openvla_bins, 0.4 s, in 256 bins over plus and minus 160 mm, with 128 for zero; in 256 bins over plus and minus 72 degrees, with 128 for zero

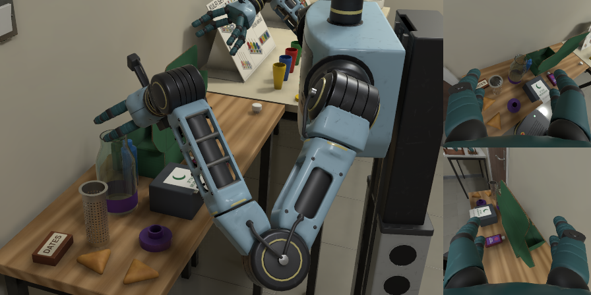R -17 -293 1583, -68 67 -29, -69 -47 55, 112, tips 19 -66 131, 19 66 131, -19 66 131, -19 -66 131. L -166 -64 1138, -44 13 89, 78 -43 45, 112, tips 19 66 131, 19 -66 131, -19 -66 131, -19 66 131. Base. Camera 827, 2 -88 -48

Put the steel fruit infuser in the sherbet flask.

131 128 125 128 128 128 255 128 128 128 128 128 128 128 128 128 128 128 128 131 128 126 128 128 128 255 128 128 128 128 128 128 128 128 128 128 128 128 129 127 128
